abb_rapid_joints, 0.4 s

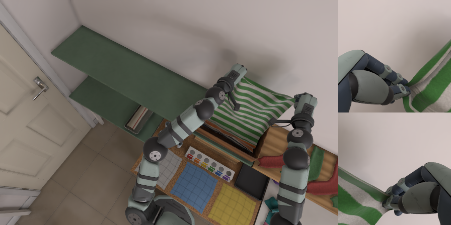R joints 141 6 60 41 42 -1 -46, 711 -103 812, 74 5 -67, 67 3 74, 0, tips 11 37 105, 18 41 105, 4 41 106, -10 38 102. L joints 138 16 68 48 38 -2 -55, 712 125 797, 72 -13 -68, -67 12 -73, 0, tips 15 -33 105, 18 -44 106, 4 -36 104, -11 -38 102. Torso joints 840. Base. Camera 132 172 1431, 39 17 -91, 50 -86 6
T_ROB_R: MoveAbsJ [140.9,5.7,60.2,40.8,41.6,-1.4,-45.8], vmax, fine, tool0;
T_ROB_R: g_MoveTo 0.0;
T_ROB_R: Set_thumb [10.6,36.8,104.9];
T_ROB_R: Set_index [18.3,40.9,105.1];
T_ROB_R: Set_middle [3.6,40.8,106.5];
T_ROB_R: Set_ring [-10.0,37.9,101.7];
T_ROB_L: MoveAbsJ [138.3,15.7,67.6,48.1,37.8,-1.6,-54.5], vmax, fine, tool0;
T_ROB_L: g_MoveTo 0.0;
T_ROB_L: Set_thumb [14.8,-33.2,105.2];
T_ROB_L: Set_index [18.4,-44.2,106.1];
T_ROB_L: Set_middle [3.8,-36.0,103.9];
T_ROB_L: Set_ring [-10.7,-38.1,102.0];
Set_torso [839.7];
Set_base [0.0,0.0,0.0];

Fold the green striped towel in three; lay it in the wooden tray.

T_ROB_R: MoveAbsJ [137.3,2.6,58.3,34.3,41.2,-5.4,-47.0], vmax, fine, tool0;
T_ROB_R: Set_thumb [16.8,68.9,87.0];
T_ROB_R: Set_index [15.2,21.2,94.8];
T_ROB_R: Set_middle [4.6,28.5,99.2];
T_ROB_L: MoveAbsJ [135.4,13.3,66.1,43.4,37.4,-4.6,-55.2], vmax, fine, tool0;
T_ROB_L: Set_thumb [17.4,-65.7,87.7];
T_ROB_L: Set_index [15.1,-21.2,95.4];
T_ROB_L: Set_middle [4.4,-29.9,100.2];
T_ROB_L: Set_ring [-10.6,-38.3,102.0];
Set_base [0.0,0.1,0.0];
